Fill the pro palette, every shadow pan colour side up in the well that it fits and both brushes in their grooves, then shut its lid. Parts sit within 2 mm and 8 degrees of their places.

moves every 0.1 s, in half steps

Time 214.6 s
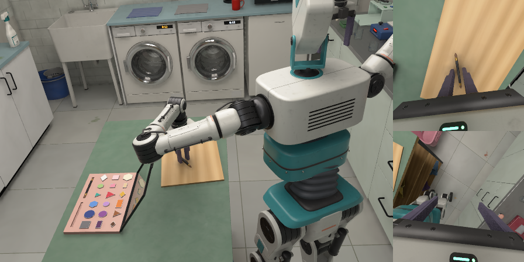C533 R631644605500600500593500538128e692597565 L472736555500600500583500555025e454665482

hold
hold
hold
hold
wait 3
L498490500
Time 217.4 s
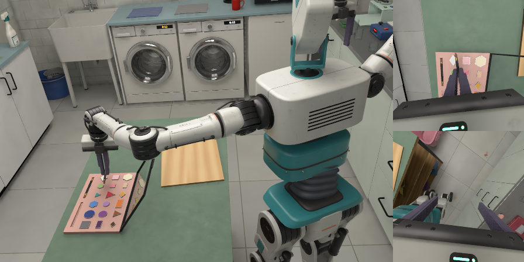C533 R631644605500600500593500538128e692597565 L396724524490599504599510510007e456651468

L456514408494512498500
L456514408496512498500
L456516406496510498500
L454516406494508500500
L456518410494508500500
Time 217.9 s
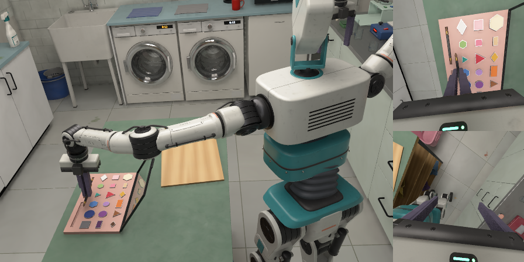C533 R631644605500600500593500538128e692597565 L383728498492600500600508500007e456650467

L463516424494508498500
L471516441496506498500
L480514465496504500500
L489510482
hold
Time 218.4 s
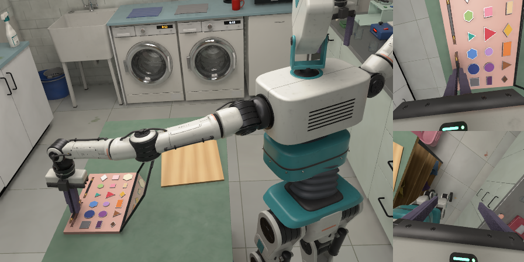C533 R631644605500600500593500538128e692597565 L376732484493600498600507495007e455656473

L498502498
hold
hold
L500506502
L500514500
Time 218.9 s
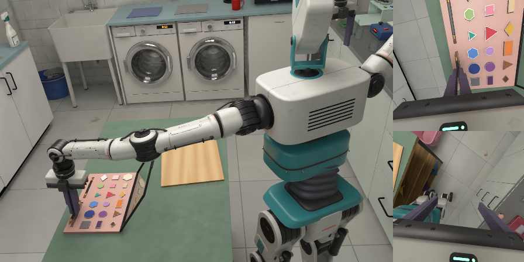C533 R631644605500600500593500538128e692597565 L376733484493600498600507495007e455656473

L502514500
L502510502
L502504502
L502502504
L502502502
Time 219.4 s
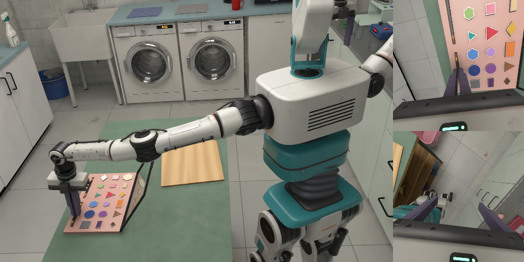C533 R631644605500600500593500538128e692597565 L376735484493600497600507495007e455657473

L502502502502500498500
L500502500
L500504500504500500500
L500502498
L498500496500500502500
